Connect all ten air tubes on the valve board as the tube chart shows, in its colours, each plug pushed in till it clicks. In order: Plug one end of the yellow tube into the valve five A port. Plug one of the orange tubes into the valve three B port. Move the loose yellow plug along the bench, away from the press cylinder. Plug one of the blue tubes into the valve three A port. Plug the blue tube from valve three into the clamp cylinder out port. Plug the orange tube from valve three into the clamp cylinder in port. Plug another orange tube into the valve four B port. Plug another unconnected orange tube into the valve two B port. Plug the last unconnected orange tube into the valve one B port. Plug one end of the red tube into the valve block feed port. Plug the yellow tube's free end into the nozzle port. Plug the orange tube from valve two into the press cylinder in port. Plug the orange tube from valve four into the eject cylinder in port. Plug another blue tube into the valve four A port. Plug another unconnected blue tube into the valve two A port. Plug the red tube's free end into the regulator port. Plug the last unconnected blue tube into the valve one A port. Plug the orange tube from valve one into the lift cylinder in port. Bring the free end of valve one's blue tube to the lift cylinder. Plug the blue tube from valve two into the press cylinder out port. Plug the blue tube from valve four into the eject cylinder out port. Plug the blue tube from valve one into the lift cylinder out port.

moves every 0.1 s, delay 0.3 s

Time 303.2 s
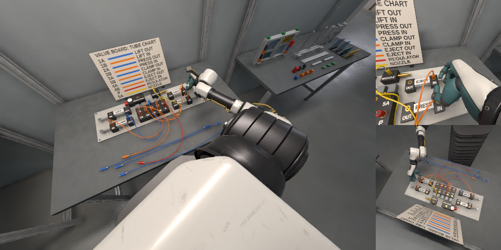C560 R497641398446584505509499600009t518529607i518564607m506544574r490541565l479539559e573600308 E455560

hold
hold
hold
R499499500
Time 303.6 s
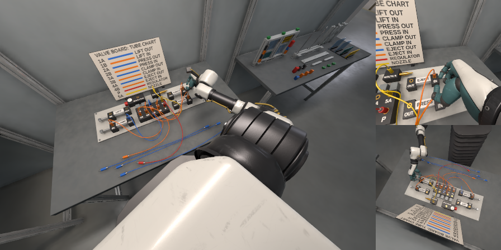C560 R497641398446584505508500600009t518529607i518564607m506544574r490540566l479539560e573600308 E455560

hold
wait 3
B502505504
B505515510
B509527517
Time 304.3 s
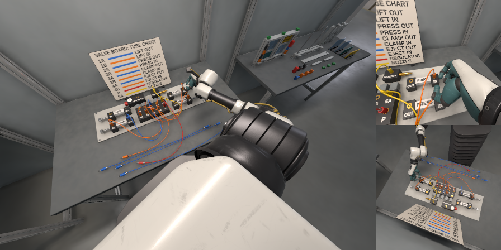C560 R497641398446584505508500600009t518529607i518564607m506544574r490540566l479539560e573600308 E455560

B512538524
B515547531
B517555537
B518560540
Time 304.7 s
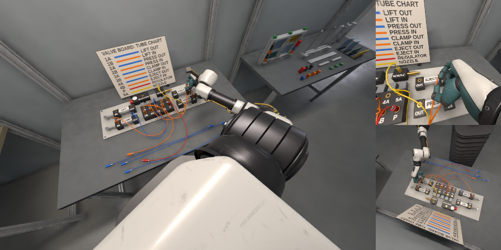C560 R495641397445584504508500600009t518529607i518564607m506544574r490540566l479539560e570600307 E455560

B519565543
B520567544
B520567544
B519564543
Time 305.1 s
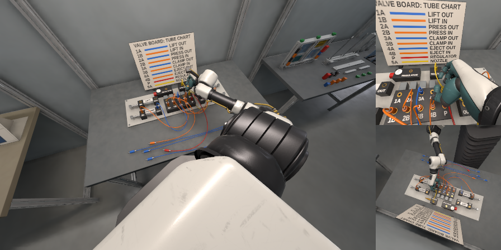C560 R496641397446584505508500600009t518529607i518564607m506544574r490540566l479539560e573600307 E455560

B519562541
B517555537
B515548532
B512539526
